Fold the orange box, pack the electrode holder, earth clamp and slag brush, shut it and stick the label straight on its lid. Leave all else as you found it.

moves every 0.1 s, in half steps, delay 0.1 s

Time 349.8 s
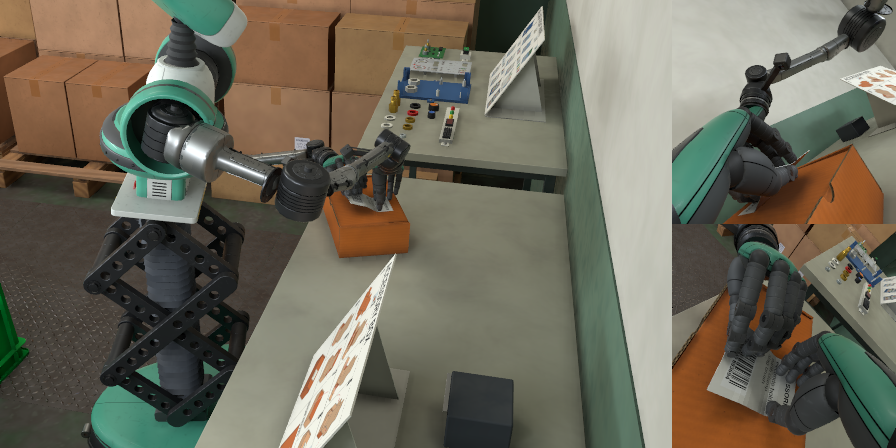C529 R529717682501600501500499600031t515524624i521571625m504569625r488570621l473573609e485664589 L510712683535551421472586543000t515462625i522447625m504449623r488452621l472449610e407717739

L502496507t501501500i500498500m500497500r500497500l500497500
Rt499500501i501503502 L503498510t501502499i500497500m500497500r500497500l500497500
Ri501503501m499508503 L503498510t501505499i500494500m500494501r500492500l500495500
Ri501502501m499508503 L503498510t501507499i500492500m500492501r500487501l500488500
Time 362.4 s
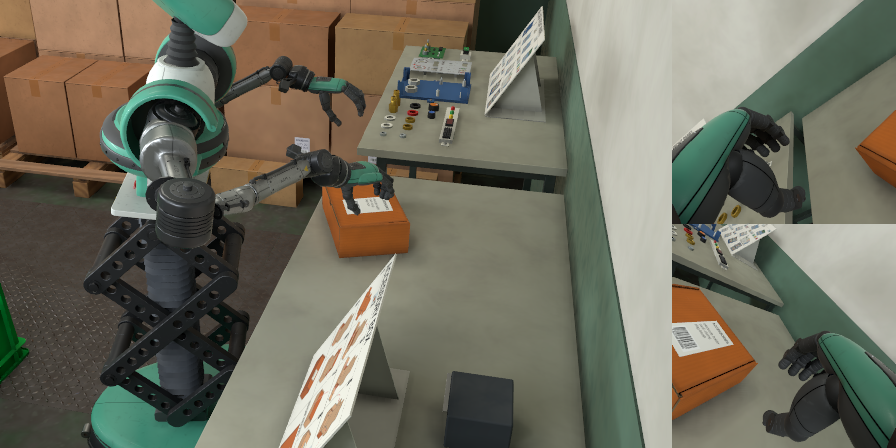C529 R519693636528593524571463560052t515513624i521581625m504581625r488581621l473583609e438651543 L510689748550586492415550514052t515487624i521420625m504420625r488419621l473417609e391698770

hold
hold
hold
hold
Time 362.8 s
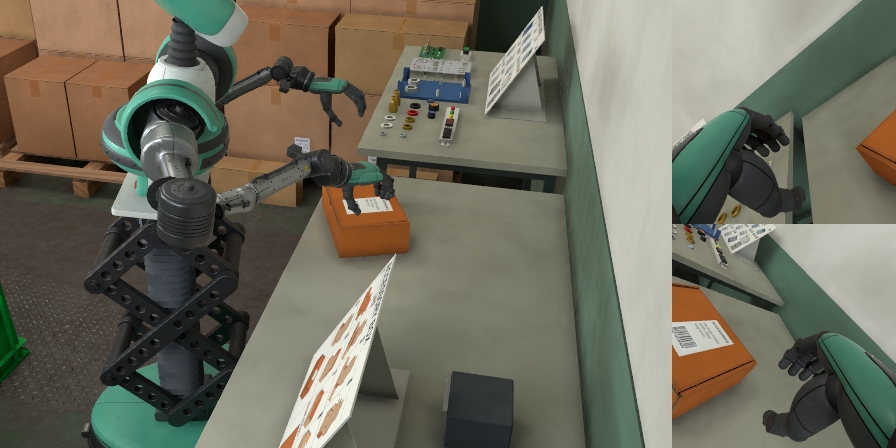C529 R519693636528593524571463560052t515513624i521581625m504581625r488581621l473583609e438651543 L510689748549587492415550515052t515487624i521420625m504420625r488419621l473417609e391698770

hold
hold
hold
hold
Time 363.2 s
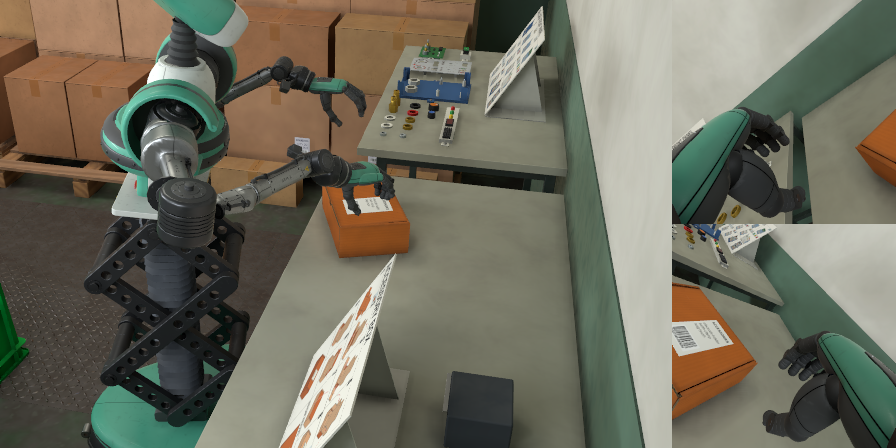C529 R519693636528593524571463560052t515513624i521581625m504581625r488581621l473583609e438652543 L510689748549587492415550515052t515487624i521420625m504420625r488419621l473417609e391698770

hold
hold
hold
hold
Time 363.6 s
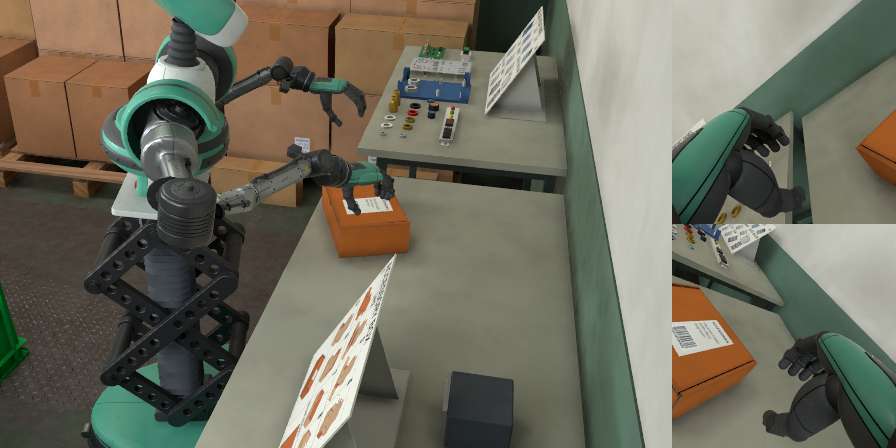C529 R519693636528593524571463560052t515513624i521581625m504581625r488581621l473583609e438652543 L510689748549587492415550515052t515487624i521420625m504420625r488419621l473417609e391698770

done
